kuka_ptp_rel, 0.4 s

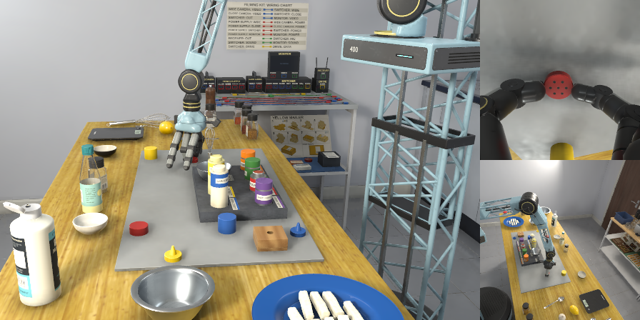R joints 41 66 3 97 -8 17 -76, 572 -400 919, 1 1 -100, 71 70 1, 31, tips 0 -30 158, 30 124 157, 0 24 160, -30 124 157. Torso joints 823. Base. Camera 1219 1116 1455, -46 -83 -31, -88 48 2

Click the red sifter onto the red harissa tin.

PTP_REL {A1 0.04, A2 -0.27, A3 0.03, A4 0.16, A5 -0.02, A6 0.11, A7 0.00}
GRIP(15.0)
SET_thumb({thumb_x 0.0, thumb_y 1.2, thumb_z -2.2})
SET_index({index_x 0.0, index_y -7.1, index_z 6.1})
SET_middle({middle_x 0.0, middle_y -4.8, middle_z -3.1})
SET_ring({ring_x 0.0, ring_y -6.5, ring_z 5.4})
